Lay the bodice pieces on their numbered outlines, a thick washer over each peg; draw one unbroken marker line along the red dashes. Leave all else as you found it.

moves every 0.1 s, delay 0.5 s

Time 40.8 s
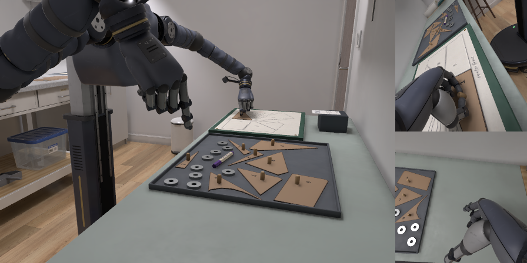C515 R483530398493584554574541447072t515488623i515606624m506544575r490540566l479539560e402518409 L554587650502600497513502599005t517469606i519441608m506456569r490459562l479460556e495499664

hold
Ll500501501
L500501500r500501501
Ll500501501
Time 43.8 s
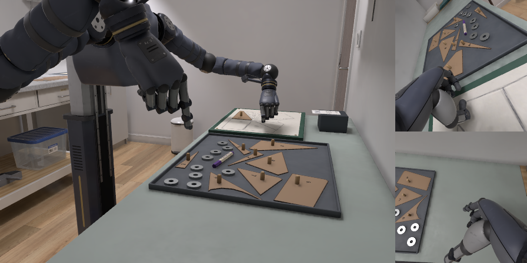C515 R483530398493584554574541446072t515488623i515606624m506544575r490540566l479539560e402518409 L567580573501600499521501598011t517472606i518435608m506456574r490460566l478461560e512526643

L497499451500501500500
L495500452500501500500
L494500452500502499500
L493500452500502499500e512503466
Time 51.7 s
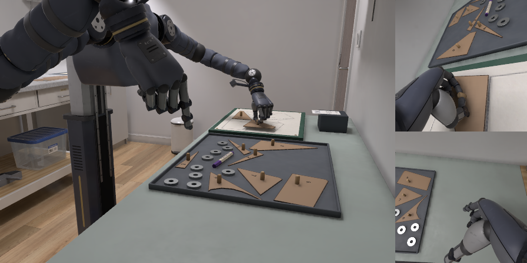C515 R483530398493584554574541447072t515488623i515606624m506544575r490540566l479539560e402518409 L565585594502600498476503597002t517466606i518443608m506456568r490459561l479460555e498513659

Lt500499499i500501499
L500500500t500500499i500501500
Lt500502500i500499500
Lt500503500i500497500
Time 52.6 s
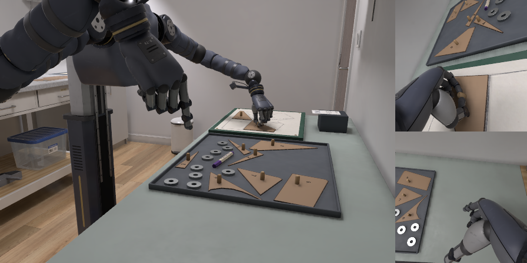C515 R483530398493584554574541447072t515488623i515606624m506544575r490540566l479539560e402518409 L565587593503600499475502597003t517468606i518442608m506456568r490459561l479460555e498514659

Lm500500502r500500502
hold
Lm500500501r500500502l500500501
hold
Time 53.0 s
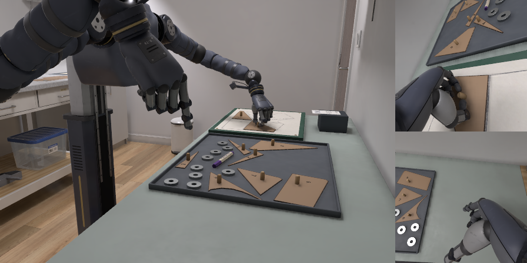C515 R483530398493584554574541447072t515488623i515606624m506544575r490540566l479539560e402518409 L565587593503600499475502597011t517472607i518435608m506456571r490459562l478460556e499514659

hold
Ll501501501
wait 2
L500494500
L500488499
L499483495
L497482488
L494488474500499500500
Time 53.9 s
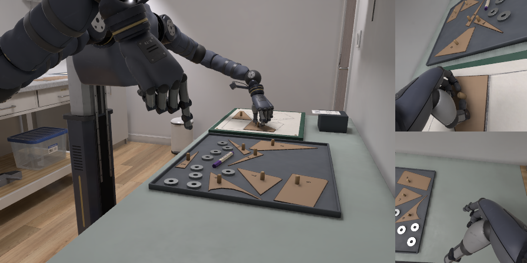C515 R483530398493584554574541447072t515488623i515606624m506544575r490540566l479539560e402518409 L565587593503600499475502597011t517471606i517434608m506456574r491459566l479461559e499514659

L491496462500498500500
L489500453500497500500
L488500448500497500500
L487499446500497500500
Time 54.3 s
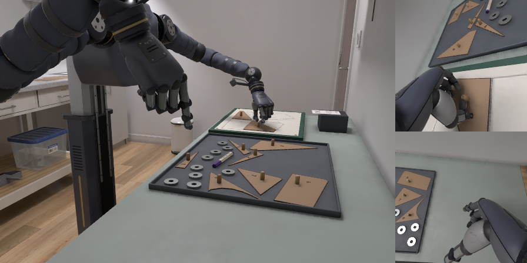C515 R483530398493584554574541447072t515488623i515606624m506544575r490540566l479539560e402518409 L565582592503600499475502597011t517471606i517434608m506456574r491459566l479461559e499511660

L486499446500497501500
L485500447500497501500
L485500448500497500500
L485500448499497500500
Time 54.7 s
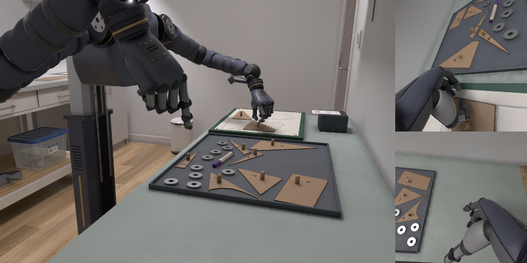C515 R483530398493584554574541446072t515488623i515606624m506544575r490540566l479539560e402518409 L560580574503600500472501596011t517471606i517434608m506456574r491459566l479461559e503519654

L484500449499497500500
L483499449500497500500
L483499449500497500500
L482500450500497500500
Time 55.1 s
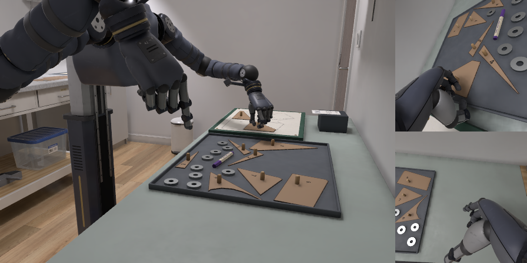C515 R483530398493584554574541446072t515488623i515606624m506544575r490540566l479539560e402518409 L554580551502600500468501595011t517471606i517434608m506456574r491459566l479461559e509533642

L482500451500497500500
L481500451500497500500e505514454
L481500451500497500500
L480500452500497500500
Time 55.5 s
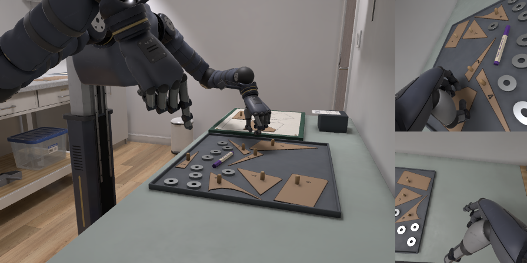C515 R483530398493584554574541446072t515488623i515606624m506544575r490540566l479539560e402518409 L546580528501600500463501593011t517471606i517434608m506456574r491459566l479461559e514544623

L480500452500497500500
L480499453500497500500
L479499453499497500500
L478500454499497500500
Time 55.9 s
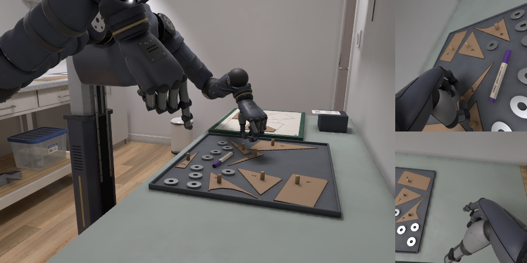C515 R483530398493584554574541446072t515488623i515606624m506544575r490540566l479539560e402518409 L538580506501600500459500591011t517471606i517434608m506456574r491459566l479461559e515551603

L477500454500497500500
L477499455500497500500e491495456
L478500457e500486461
L481503464499498500500e507481469
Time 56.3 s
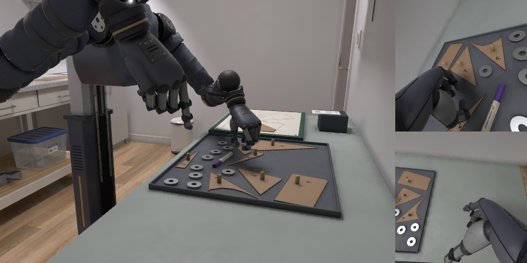C515 R483530398493584554574541446072t515488623i515606624m506544575r490540566l479539560e402518409 L529580485500600500455500589011t517471606i517434608m506456574r491459566l479461559e513554582

L485506472499498500500e508482476
L491509484e505488486
L496510493500499500500e503494495
L499507498
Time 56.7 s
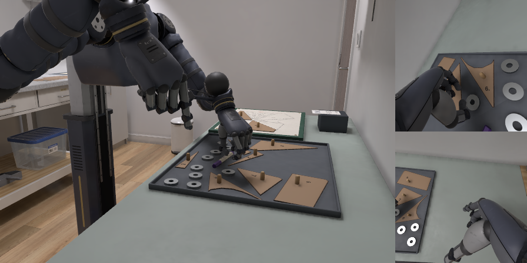C515 R483530398493584554574541446072t515488623i515606624m506544575r490540566l479539560e402518409 L519580465500600500451500587011t517471606i517434608m506456574r491459566l479461559e510551562

hold
L500500501
hold
L500501501
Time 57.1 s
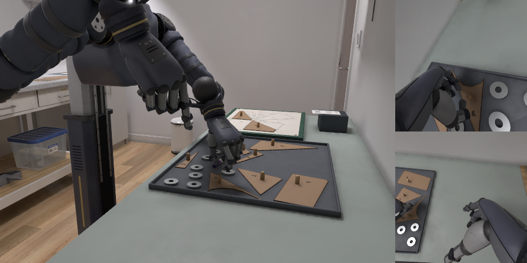C515 R483530398493584554574541447072t515488623i515606624m506544575r490540566l479539560e402518409 L513583455500600500449500586011t517471606i517434608m506456574r491459566l479461559e512546555

L500506500e505497501
L501512500e509493502
L502514501e509492502
L501513501e507493502
L500508501e505495501
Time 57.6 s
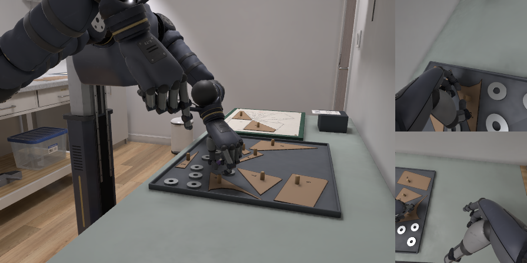C515 R483530398493584554574541447072t515488623i515606624m506544575r490540566l479539560e402518409 L513584455500600500448500586011t517471606i517434608m506456574r491459566l479461559e512546555

hold
hold
Lt500496500i500505500
Lt500495500
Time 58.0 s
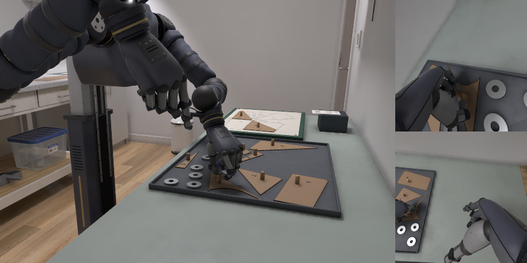C515 R483530398493584554574541447072t515488623i515606624m506544575r490540566l479539560e402518409 L514589455500600500449500586011t517471606i517434608m506456574r491459566l479461559e515543556

Li501506500
Li501506499
Lt500499500i501506500
Li500503500
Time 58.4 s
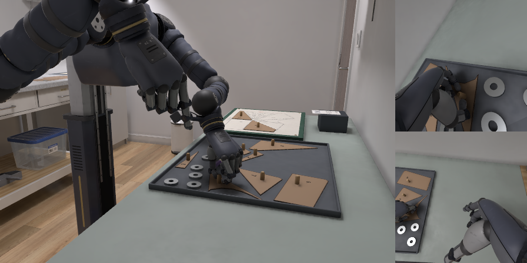C515 R483530398493584554574541447072t515488623i515606624m506544575r490540566l479539560e402518409 L513591455500600500449500586010t517471606i517435608m506456574r491459566l479461559e516542556

Lt500501499i500500499m500500499
Lm500500498r500500499l500500499
Lt500498499i500502499r500500498l500500498
hold
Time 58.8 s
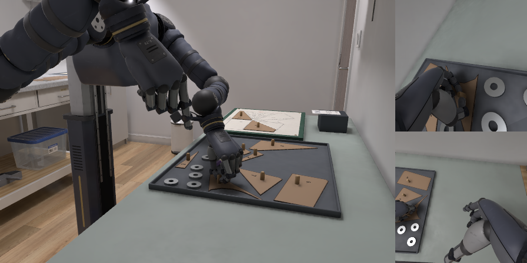C515 R483530398493584554574541447072t515488623i515606624m506544575r490540566l479539560e402518409 L514591455500600500449500586002t517467607i519443609m506456574r491459566l479461559e516542556

Lm500500499
L500498500t500499500
L500493500r499500499e506493499
L500486500e513484498
L500474500e519474497
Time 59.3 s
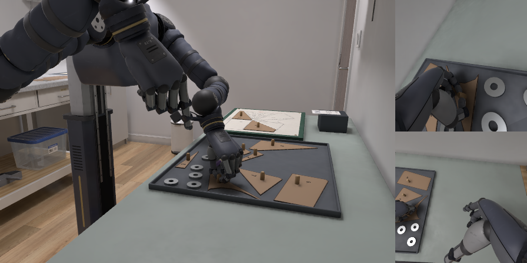C515 R483530398493584554574541447072t515488623i515606624m506544575r490540566l479539560e402518409 L514591455500600500449500586002t517467606i518443608m507456572r491459564l479461558e516542556

L500464500e518473496
L500461502e510484498
L502465504
L507476511500498500500
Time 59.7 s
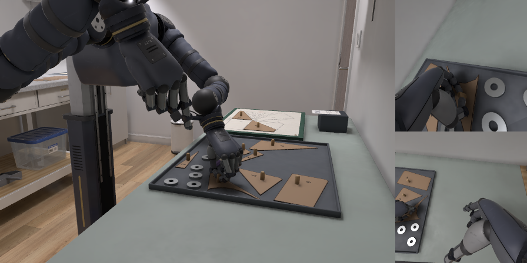C515 R483530398493584554574541447072t515488623i515606624m506544575r490540566l479539560e402518409 L514588455500600500448500586002t517467607i518443608m507456571r490460563l479461557e519539555

L513488521500495500500
L519496533500493500500
L523499542500491500500
L525500546500490500500e512502541
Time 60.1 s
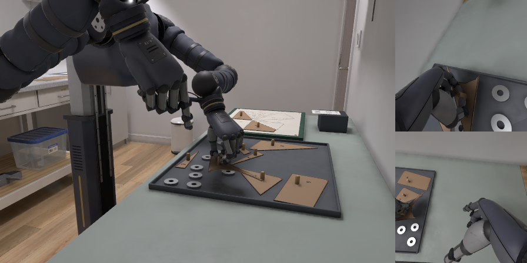C515 R483530398493584554574541447072t515488623i515606624m506544575r490540566l479539560e402518409 L514574455500600500448500586002t517467607i518443608m507456571r490460563l479461557e524531555

L526500547500490499500e511499543
L525500548500490499500e508499544
L524501548501490500500
L524500548501490500500
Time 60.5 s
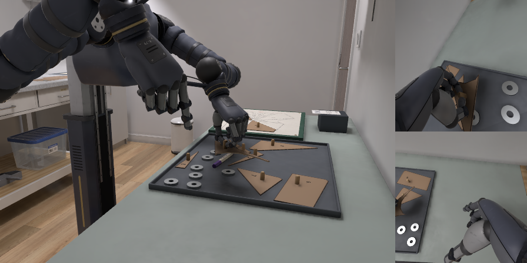C515 R483530398493584554574541447072t515488623i515606624m506544575r490540566l479539560e402518409 L520569466500600499442501581002t517467607i518443608m507456571r490460563l479461557e529532566

L524500548500489500500
L524500549500489500500e498494545
L523501549500490500500e497491545
L523500549500490499500
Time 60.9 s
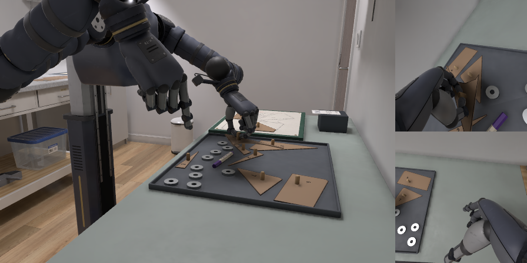C515 R483530398493584554574541447072t515488623i515606624m506544575r490540566l479539560e402519409 L532569487502600499430502571002t517467607i518443608m507456571r490460563l479461557e533532586

L522500549500490499500
L521500549501490500500
L521500550501490500500
L521500550500490500500e485483541
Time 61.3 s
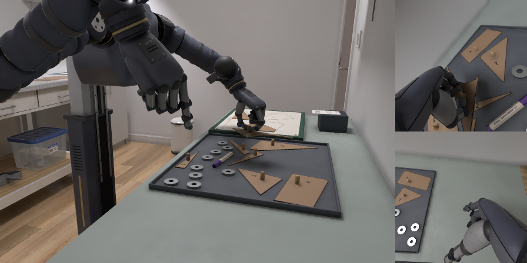C515 R483530398493584554574541447072t515488623i515606624m506544575r490540566l479539560e402519409 L542569508502600499419502559002t517467607i518443608m507456571r490460563l479461557e532530606

L520500550500489500500e484481539
L519500551500489499500e482481537
L519500551500490499500
L519500551500490500500
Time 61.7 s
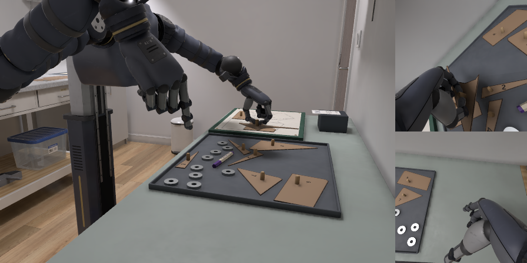C515 R483530398493584554574541447072t515488623i515606624m506544575r490540566l479539560e402519409 L552569530503600499411503546002t517467607i518443608m507456571r490460563l479461557e527526625

L518500551500489500500
L517500552500490500500
L517500552500490499500
L517500552500489499500
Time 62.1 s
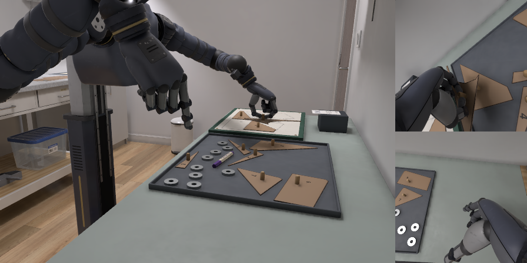C515 R483530398493584554574541447072t515488623i515606624m506544575r490540566l479539560e402519409 L561569552504600500405503531002t517467607i518443608m507456571r490460563l479461557e519517642

L517500552500490499500
L516500553500490500500
L515500553500489500500
L514500553500489499500
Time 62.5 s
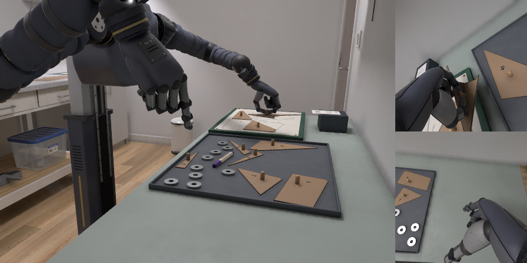C515 R483530398493584554574541447072t515488623i515606624m506544575r490540566l479539560e402518409 L570569575504600500401504516002t517467607i518443608m507456571r490460563l479461557e510508654

L514499552500490499500
L513500550500491500500
L512502545500491500500
L509509533500493499500
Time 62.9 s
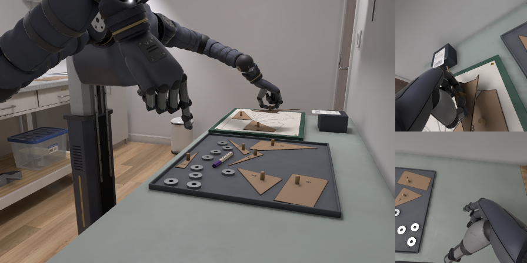C515 R483530398493584554574541447072t515488623i515606624m506544575r490540566l479539560e402518409 L577569598504600500400504500002t517467607i518443608m507456571r490460563l479461557e502499661

L505517520500496499500
L502527510
L500532503
L500527500
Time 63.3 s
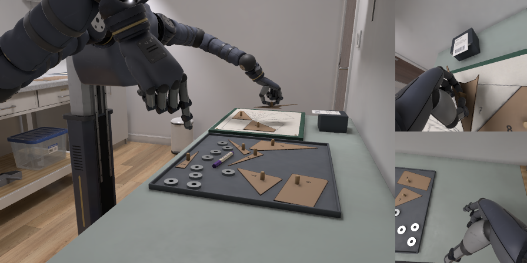C515 R483530398493584554574541447072t515488623i515606624m506544575r490540566l479539560e402518409 L583569620505600500401505485002t517467607i518443608m507456571r490460563l479461557e497494664

L500517499
L499507500
hold
L500500500
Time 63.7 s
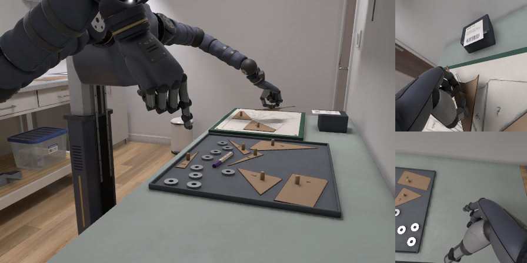C515 R483530398493584554574541447072t515488623i515606624m506544575r490540566l479539560e402518409 L585578628505600501402505480002t517467607i518443608m507456571r490460563l479461557e498497663

hold
hold
L500503499501501502500
L501505498501501503500
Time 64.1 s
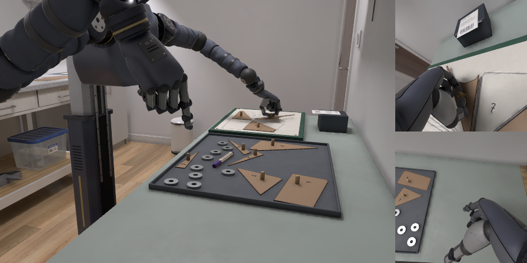C515 R483530398493584554574541447072t515488623i515606624m506544575r490540566l479539560e402518409 L585584628506600501402506480002t517467607i518443608m507456571r490460563l479461557e499499662

L501506499
L500505500
hold
hold
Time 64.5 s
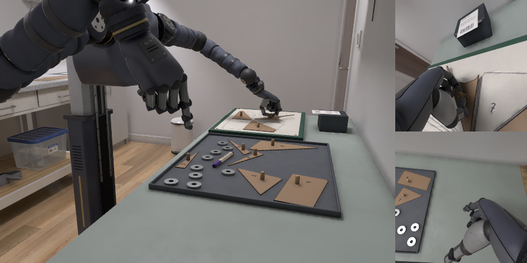C515 R483530398493584554574541447072t515488623i515606624m506544575r490540566l479539560e402518409 L585585628504600501402505481002t517467607i518443608m507456571r490460563l479461557e499500662

hold
hold
Li500501500
Lt500502500i500498500
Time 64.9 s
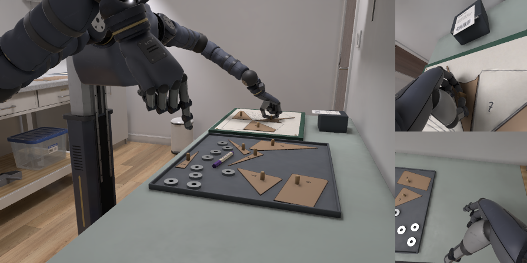C515 R483530398493584554574541447072t515488623i515606624m506544575r490540566l479539560e402518409 L585587627503600501402503481002t517466607i518443608m507456571r490460563l479461557e500501661

Lt500504501i500497500
L500500500t500505501i499496499
Lt500505501i499493500m500500501r500500501l500500501
Lt500502499m500500502r500500502
Lt500500499i499497500l500500502
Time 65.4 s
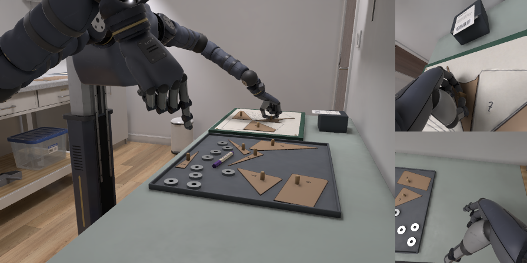C515 R483530398493584554574541447072t515488623i515606624m506544575r490540566l479539560e402518409 L585587627503600502402503481003t517467607i518442609m507456571r490460563l479461557e500501661

Li500499499m500500502
Lr500500501
hold
hold
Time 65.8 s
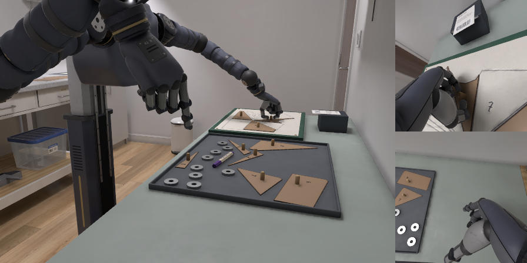C515 R483530398493584554574541447072t515488623i515606624m506544575r490540566l479539560e402518409 L585587627503600502402503481012t517472607i517434609m507456573r490460565l478461559e500501661

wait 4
L500494500
L500488499500501500500
L499483495500502500500
L496483487500504500500
L494489475500508500500
L491496463500512501500
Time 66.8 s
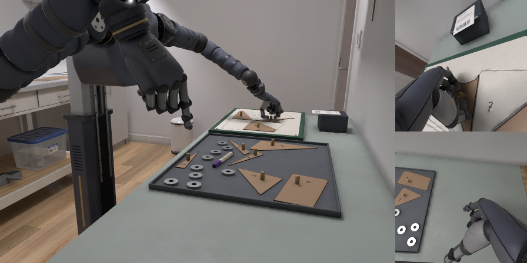C515 R483530398493584554574541447072t515488623i515606624m506544575r490540566l479539560e402518409 L585586627503600502402503481012t517472606i517434608m507456574r490460566l478461559e500501661

L489500454500515501500
L488500449500516500500e511507493
L488500448500517500500e512509492
L488499448500517500500
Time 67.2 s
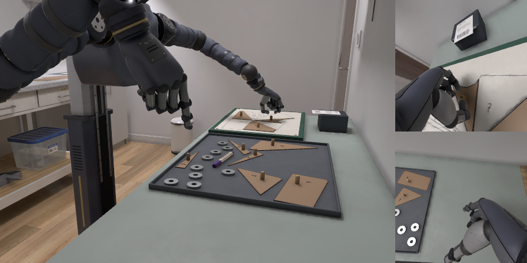C515 R483530398493584554574541447072t515488623i515606624m506544575r490540566l479539560e402518409 L584580621503600501401503488012t517472606i517434608m507456574r490460566l478461559e499498662

L486501448500517501500
L488500448500517501500
L488500449500517500500
L487500448499517500500
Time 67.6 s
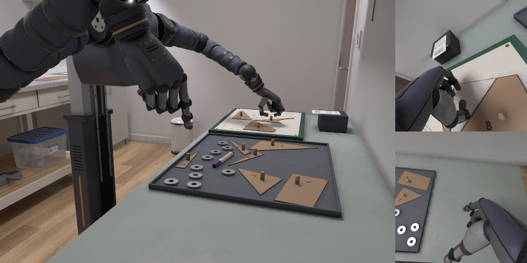C515 R483530398493584554574541446072t515488623i515606624m506544575r490540566l479539560e402518409 L579580600503600501401503512012t517472606i517434608m507456574r490460566l478461559e503502659

L487500448500517501500
L487500448500517501500
L488500448500517500500e520514475
L488500449500516500500e521512472
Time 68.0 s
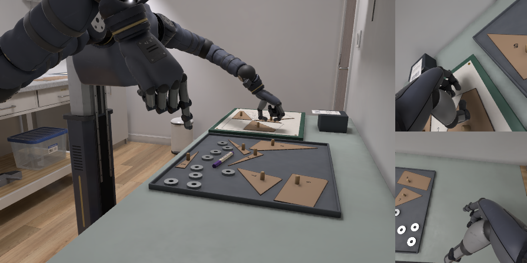C515 R483530398493584554574541446072t515488623i515606624m506544575r490540566l479539560e402518409 L573580577503600501407502537012t517472606i517434608m507456574r490460566l478461559e510510653

L488500449500516500500e520512470
L487500448500517500500
L487499448499517500500
L487499449499517501500
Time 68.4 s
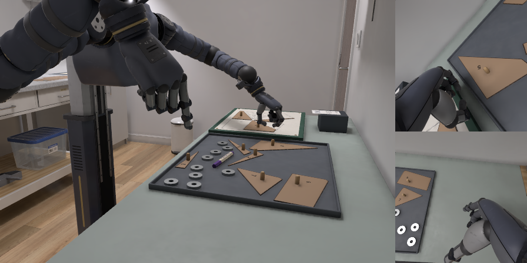C515 R483530398493584554574541446072t515488623i515606624m506544575r490540566l479539560e402518409 L567580554502600500420501560012t517472606i517434608m507456574r490460566l478461559e518517643

L488499449500517501500
L488500448500517500500
L488500448500516500500e515502457
L487499448500516500500e514499455
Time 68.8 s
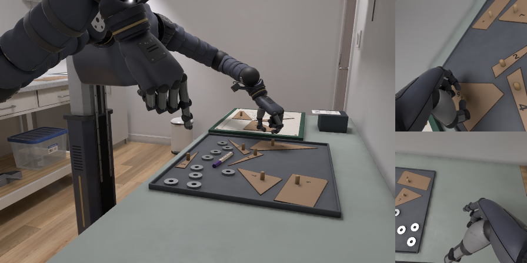C515 R483530398493584554574541446072t515488623i515606624m506544575r490540566l479539560e402518409 L561580532502600500437501578012t517472606i517434608m507456574r490460566l478461559e526522629

L487499449500517500500
L487500449499517500500
L488499448499516500500
L488500448500516500500
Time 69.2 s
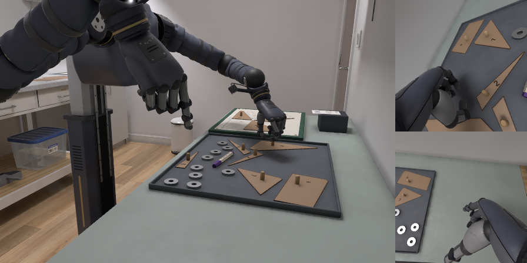C515 R483530398493584554574541446072t515488623i515606624m506544575r490540566l479539560e402518409 L555580506501600500462500593012t517472606i517434608m507456574r490460566l478461559e533525610

L487500449500517500500
L487500451500516500500
L490502458499513500500
L492505468499511500500
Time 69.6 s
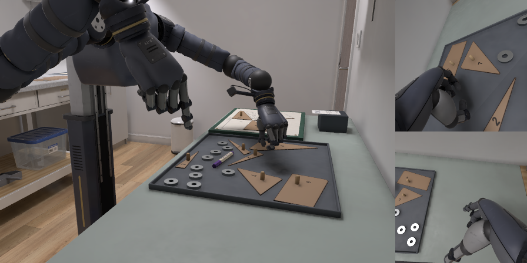C515 R483530398493584554574541446072t515488623i515606624m506544575r490540566l479539560e402518409 L550580486501600500484500599012t517472606i517434608m507456574r490460566l478461559e536525589

L495509481500507500500
L498511492
L500508498
hold
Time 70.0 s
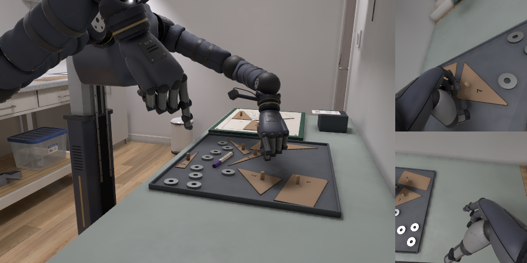C515 R483530398493584554574541446072t515488623i515606624m506544575r490540566l479539560e402518409 L544580465500600500507500600012t517472606i517434608m507456574r490460566l478461559e533524566

hold
hold
L500506501
L501512501
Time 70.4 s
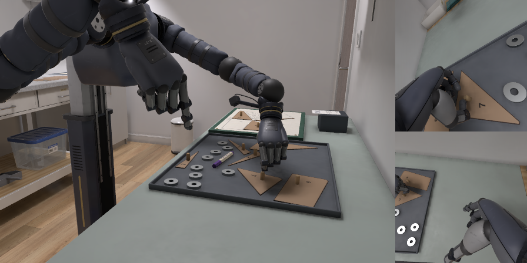C515 R483530398493584554574541447072t515488623i515606624m506544575r490540566l479539560e402518409 L543584459500600501514499599012t517472606i517434608m507456574r490460566l478461559e529526559

L500514500e497503498
L500513500
L500508500
hold
hold
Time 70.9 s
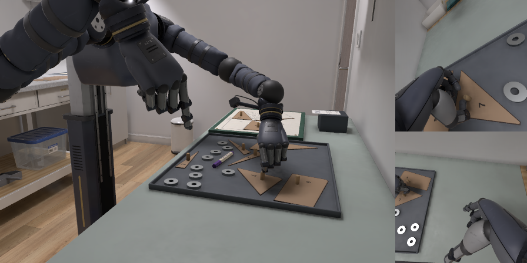C515 R483530398493584554574541447072t515488623i515606624m506544575r490540566l479539560e402518409 L543586459500600500514500599012t517472606i517434608m507456574r490460566l478461559e529527559

Lt500496500i500504500
Lt500495500i500505500
hold
Li501505500
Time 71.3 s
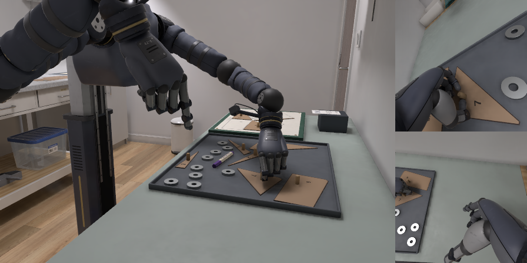C515 R483530398493584554574541447072t515488623i515606624m506544575r490540566l479539560e402519409 L543591459500600500514500599012t517472606i517434608m507456574r490460566l478461559e528528558

Lt500499500i500505500
Lt500498500i500505500
Lt500497500i500501500
Lt500500499i500501499m500500499r500500499l501500499
Lt501501499m500500498r500500498l501500498
